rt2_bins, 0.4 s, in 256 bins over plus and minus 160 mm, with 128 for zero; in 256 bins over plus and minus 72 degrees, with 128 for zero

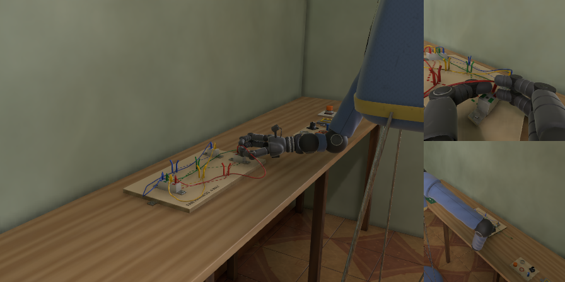R 705 -346 69, 87 48 -9, 49 -86 14, 5, tips 0 -16 158, 15 9 157, -15 14 160. Base. Camera -66 1033 604, 52 -80 -31, -84 -54 0

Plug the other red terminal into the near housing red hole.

0 123 130 153 135 137 127 231 128 128 128 128 128 128 128 128 128 128 128 128
